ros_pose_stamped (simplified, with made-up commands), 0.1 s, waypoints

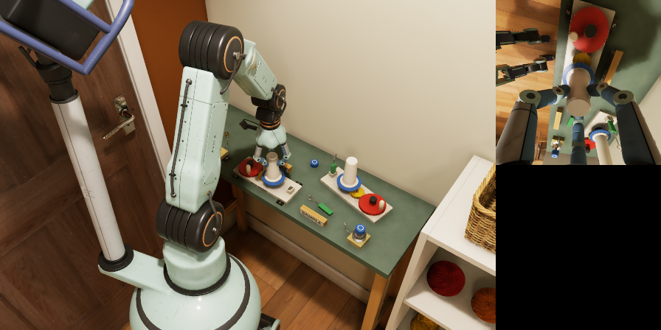R 378 -32 117, 0 -1 -100, 82 -57 0, 29, tips 0 -22 145, 19 11 146, -19 11 146. Camera -491 -406 1100, 61 32 -73, 39 -92 -8
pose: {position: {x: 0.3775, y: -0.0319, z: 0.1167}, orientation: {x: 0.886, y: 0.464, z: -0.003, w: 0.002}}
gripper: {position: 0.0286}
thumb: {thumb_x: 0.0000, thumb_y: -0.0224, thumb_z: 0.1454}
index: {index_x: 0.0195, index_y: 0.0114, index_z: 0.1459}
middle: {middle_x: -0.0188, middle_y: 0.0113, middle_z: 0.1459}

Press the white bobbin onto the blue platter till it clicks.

pose: {position: {x: 0.3776, y: -0.0319, z: 0.1107}, orientation: {x: 0.887, y: 0.462, z: -0.003, w: 0.000}}
gripper: {position: 0.0144}
thumb: {thumb_x: 0.0000, thumb_y: 0.0061, thumb_z: 0.1287}
index: {index_x: -0.0147, index_y: -0.0102, index_z: 0.1182}
middle: {middle_x: 0.0160, middle_y: -0.0090, middle_z: 0.1191}
